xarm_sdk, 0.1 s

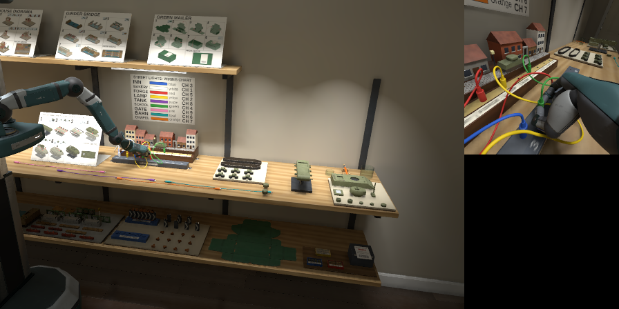R 499 545 42, -9 56 -82, 98 21 4, 1, tips 18 36 106, 19 59 107, 7 45 63. Base. Camera 1300 -1373 822, -12 93 -35, 99 15 4
arm.set_servo_cartesian([499.3, 545.3, 42.1, 177.5, -34.8, 103.6])
arm.set_gripper_position(8)
arm.move_thumb(18.0, 35.9, 106.3)
arm.move_index(18.6, 58.6, 107.4)
arm.move_middle(6.5, 45.0, 62.8)
base.move(0.0, 0.0, 0.0)

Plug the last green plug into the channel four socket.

arm.set_servo_cartesian([499.3, 545.4, 36.9, 177.7, -34.7, 103.5])
arm.set_gripper_position(0)
arm.move_thumb(20.0, 53.8, 95.3)
arm.move_index(21.6, 42.6, 97.4)
arm.move_middle(6.5, 45.0, 62.7)
base.move(-0.2, 0.0, 0.0)
